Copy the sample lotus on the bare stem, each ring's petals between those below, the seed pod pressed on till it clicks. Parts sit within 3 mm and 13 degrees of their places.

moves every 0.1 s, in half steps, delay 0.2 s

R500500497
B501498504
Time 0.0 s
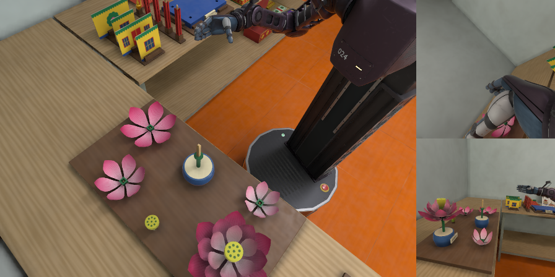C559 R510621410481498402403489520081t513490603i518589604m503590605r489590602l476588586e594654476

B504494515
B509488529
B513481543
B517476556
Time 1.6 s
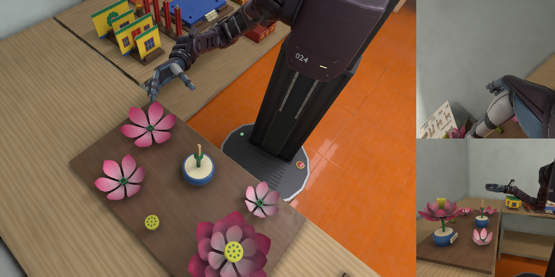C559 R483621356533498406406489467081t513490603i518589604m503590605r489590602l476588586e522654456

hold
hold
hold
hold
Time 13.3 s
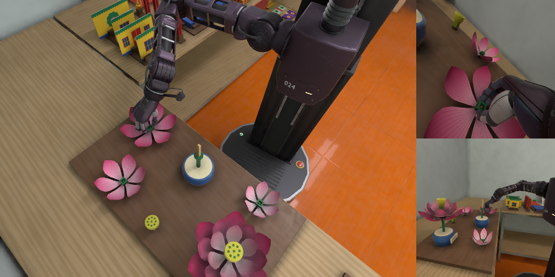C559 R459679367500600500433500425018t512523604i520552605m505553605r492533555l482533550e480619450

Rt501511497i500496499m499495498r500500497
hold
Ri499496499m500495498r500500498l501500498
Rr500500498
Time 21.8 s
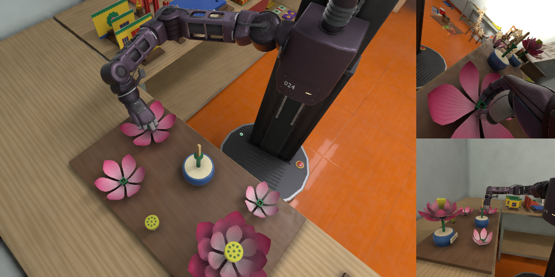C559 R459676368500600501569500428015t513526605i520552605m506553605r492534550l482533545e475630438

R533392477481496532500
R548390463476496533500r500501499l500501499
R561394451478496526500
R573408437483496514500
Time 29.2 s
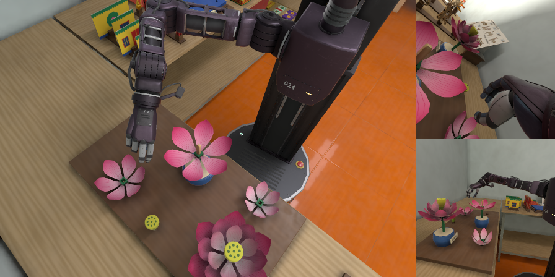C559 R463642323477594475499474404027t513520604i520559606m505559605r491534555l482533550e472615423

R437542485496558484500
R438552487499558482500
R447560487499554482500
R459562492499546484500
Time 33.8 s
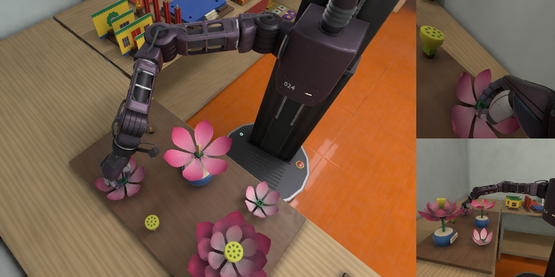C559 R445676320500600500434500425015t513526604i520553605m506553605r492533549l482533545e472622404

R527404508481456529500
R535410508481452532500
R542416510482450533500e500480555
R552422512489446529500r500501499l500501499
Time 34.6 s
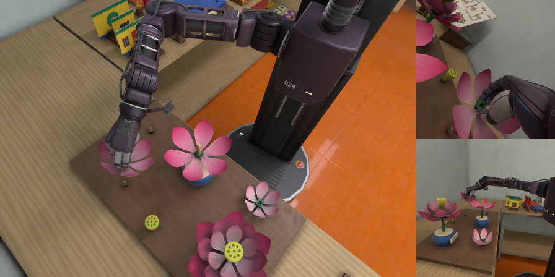C559 R455645322475594476487472405015t513526604i520553605m506553605r492535547l482535543e472615421

R584450514518440505500
R586458513526442498500
R586466513530444491500
R590476511533446485500
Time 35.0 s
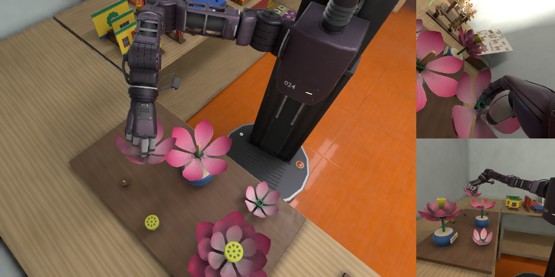C559 R472633324478594475531483407015t513526604i520553605m506553605r492535547l481536543e472610420

R590484511535448481500e506476442
R587492511532454484500e507478446
R580504510526464487500e508478459
R563514509517474489500e506484475
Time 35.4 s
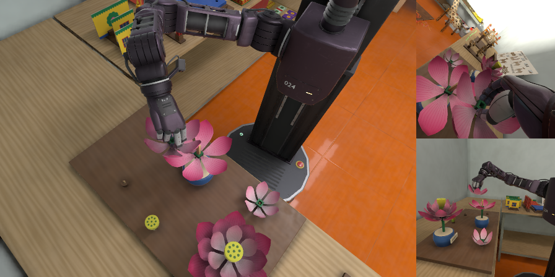C559 R486629327491599488558495419015t513526604i520553605m506553605r492535547l481536543e472607412

R542522507510482493500
R525520504
R513512502501496499500
hold
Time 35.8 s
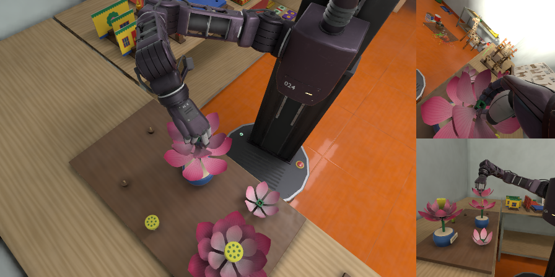C559 R499632329499600500573500432015t513526604i520553605m506553605r492535547l481536543e474604406

hold
Rt502510497r500501500
hold
hold
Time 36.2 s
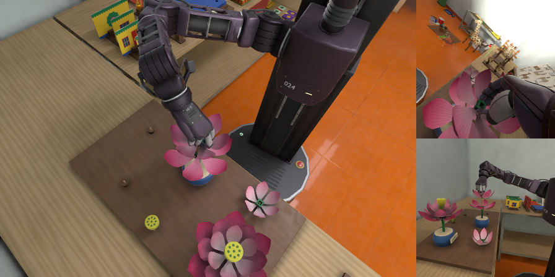C559 R500633329500600500574500433015t513526604i520553605m506553605r492535547l481536543e474604406

hold
R500504500
R500510500
R500512500
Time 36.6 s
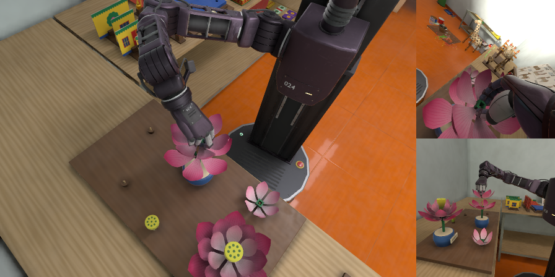C559 R500633329500600500574500433015t513526604i520553605m506553605r492536547l482536543e473605406

R500512500
R501512501
R503514500
R503518500
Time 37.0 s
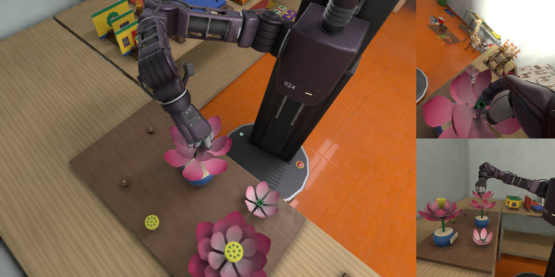C559 R499636329500600500574500433015t513526604i520553605m506553605r492536547l482536543e473606406

R503522500
R503530500
R501534501
R501534501
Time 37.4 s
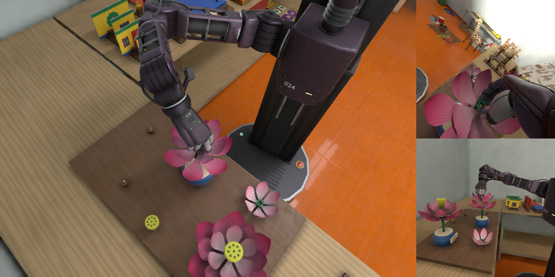C559 R500640329500600500574500433015t513526604i520553605m506553605r492536547l481536543e473608407

R501530501
R503522500
R503514500
R503506500
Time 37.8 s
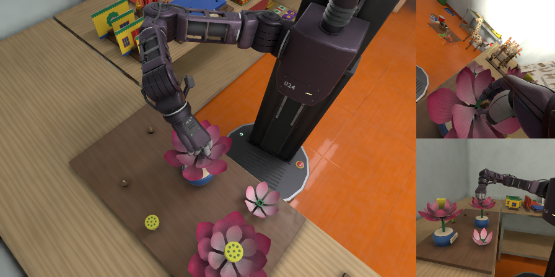C559 R499646329500600500574500433015t513526604i520553605m506553605r492536547l482536543e472610407

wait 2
Rt501505499i499497499m500498499
Rt500501500i500500501m500499500
Rt500498500i500502500m500502500
Rt500496500i500504500m500504500
Rm500504500
Rt500497500i500504500
Rt500497500
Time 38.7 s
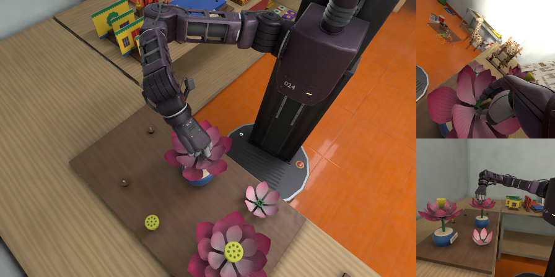C559 R500647329500600500574500433019t513524604i520555605m506556605r492536547l481536543e472611407

Rt500497500i501503500
R501496499t501497500i501503500
R501488499t501497500
R503470500i500502501
R503450500t499499500i500500501r500500501l501498502
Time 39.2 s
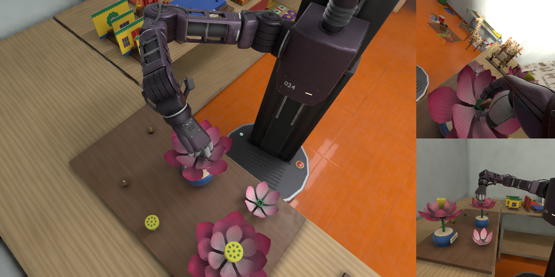C559 R499646329500600500574500433025t514521604i521559605m506558605r492536547l481536543e472610407

R513432496494510503500i499499500r500498505l501497503e506464503
R533422485486524505500r500499504l500499503
R553434478476538509500r500497504l500499502
R566456471469546507500r500498503l500500502
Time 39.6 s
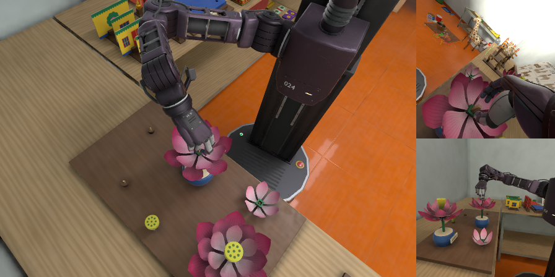C559 R501635328498600497569499428026t513520604i520559605m506558605r492535551l482533545e473605408

R567478472466548502500l500500503
R565490472468544498500r500500502
R559500475473542492500r500501502l500500503
R557504474479540489500
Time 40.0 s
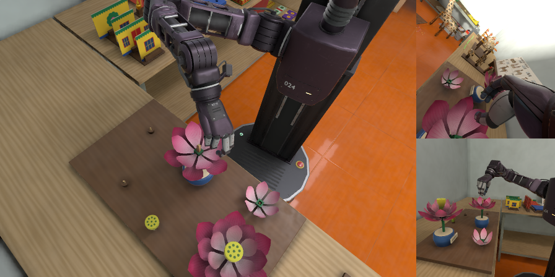C559 R512629322491598480548487413026t513520604i520558605m506558605r492533553l482533548e474600409

R556510472485544484500
R558514471491548481500
R560518468492552477500
R562524467494556476500e534486405
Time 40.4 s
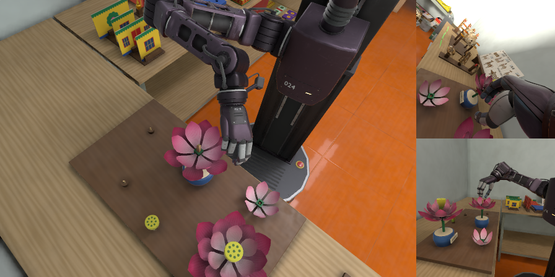C559 R523630316492595470517472405026t513520604i520558605m506558605r492534555l482533550e476597400

R563532465495558474500e550472398
R563542468498558474500e571452398
R560552468502558476500e585448398
R555564471504558477500e594460401
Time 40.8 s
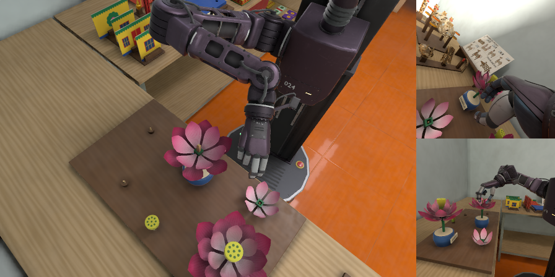C559 R535636309496595470477470408026t513520604i520558605m506558605r492534555l482533550e485592381

R545570477503554480500e592476411
R532572484500546486500e580486428
R517560492499534490500e565490450
R510548496499522493500e549492468
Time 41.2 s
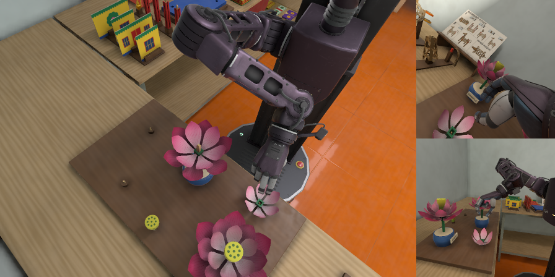C559 R543648305498596473445476420026t513520604i520558605m506558605r492534555l482533550e498587367

R506530500499512496500e532492481
R504516502499506499500e516496491
R501504501
hold
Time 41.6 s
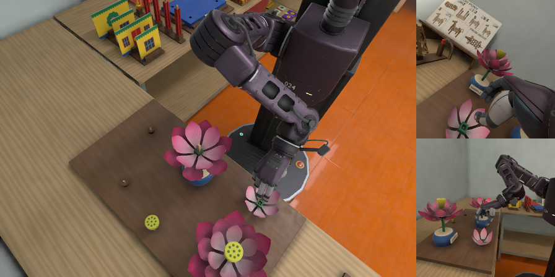C559 R545656304499596472434478428026t513520604i520558605m506558605r492534555l482533550e508585359

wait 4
Rt500499501i500502501
Rt500493502i499509502m499494497
Rt500482502i497520502m498482481
Rt500474499i496526499m499481469
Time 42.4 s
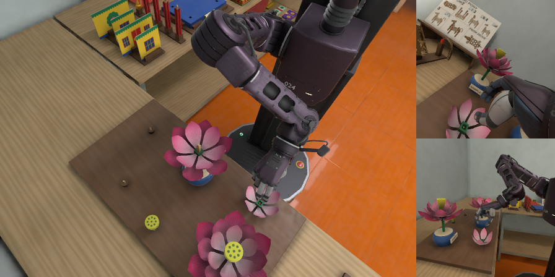C559 R545657304498596472433478429027t513519604i520560605m506558605r492534555l482533550e509585359

Rt500476498i495522497m501485464
Ri495512497m502495476
Rm500498490
Rm500500495
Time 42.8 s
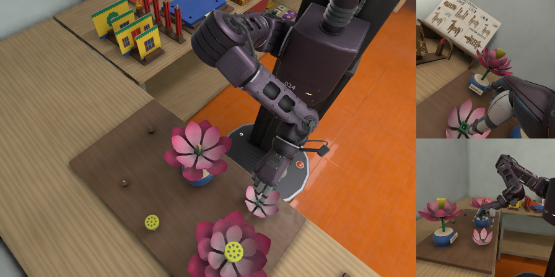C559 R545657304498596472433478429055t513494604i515587605m505537571r492534555l482533550e509585359

hold
Rt500501501i500498501
R503504500503500500500t500517502i500483502
R501512501506500500500e510494496
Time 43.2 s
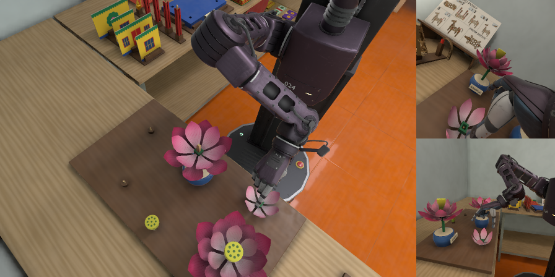C559 R545657304498596472433478429060t513490603i513589604m505537563r492534555l482533550e509585359

R500518500511500500500e517490495
R501522499517500501500t500509499i500492499e519490494
R501524499520500501500t500510499i500491499e517498492
R501524499523500501500t500512500i500489500
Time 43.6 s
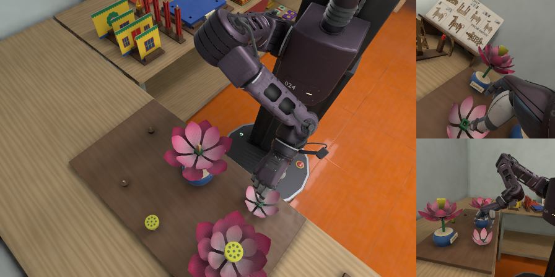C559 R544660304498598478433483427034t513507605i513571606m505537562r492534555l482533550e511584358

R501524499521500502500t500511500i500489500
R503524497520500501500t500501500i500497500
R501530499517500501500t501511497i502487497m500500498r500500499l501500499
R501534499513500499500t500502499i500496499m501500500r499500500l501500500
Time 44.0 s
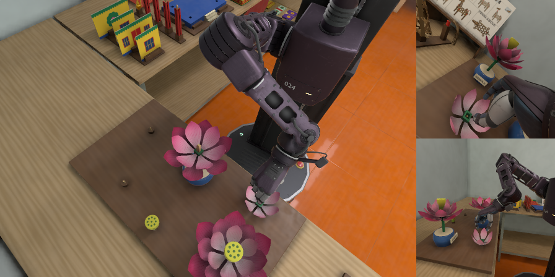C559 R544665304498600492433493426017t513519605i513560605m505537562r492534555l482533550e513585356

R501542499508500500500t501513497i501487497m500500499r500500499l500500499
R501548499t500499501i499503501m500500501r500500501l500500501
R501548501t500507499i500494499m499500500r500500499l500500499e508528482
R501540501t499496502i499505502m500500501r500500501l500500501
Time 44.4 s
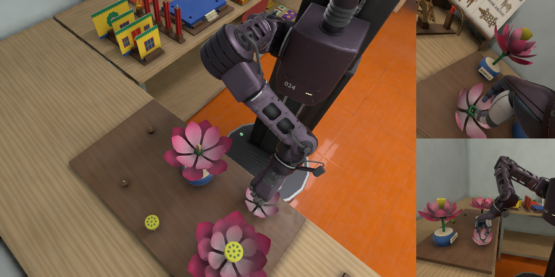C559 R544672304498600499433498425004t513527603i514550603m505537561r492534555l482533549e514591353

R501528501t499496501i499504501
R501518501
Ri500503501
R501504501i500503501
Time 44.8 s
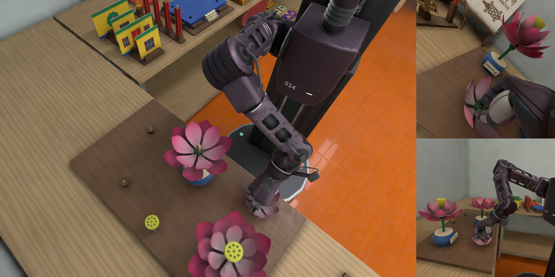C559 R544678304498600498433498425010t512523604i513555605m505537562r492534556l482533550e514594351

hold
Rt500497501
Ri499503500
Rt500502501i500496500
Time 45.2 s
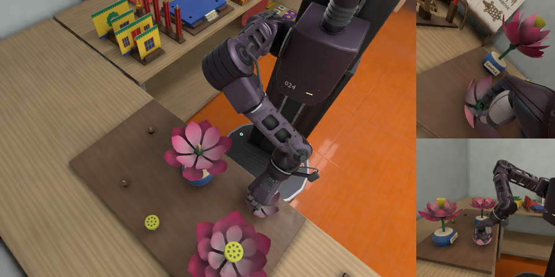C559 R544678304498600498433498425010t512524604i513555605m505537562r492534556l482533550e514594351

R500506500t500503501
Ri500495500
Rt500501500i500498500
Rt501503499i501496499m500500498r500500498l500500498
